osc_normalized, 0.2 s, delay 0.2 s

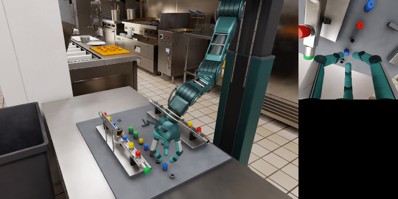R 589 256 71, -1 0 -100, -100 6 1, 27, tips 0 -22 152, 19 11 152, -19 11 152. Base. Camera 937 762 571, -44 -80 -41, -88 48 0

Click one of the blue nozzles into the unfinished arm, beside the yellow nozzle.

[0.002, -0.001, -0.044, 0.000, 0.000, 0.000, 0.63, 0.000, 0.000, 0.000, 0.000, 0.000, 0.000, 0.000, 0.000, 0.000, 0.000, 0.000, 0.000]
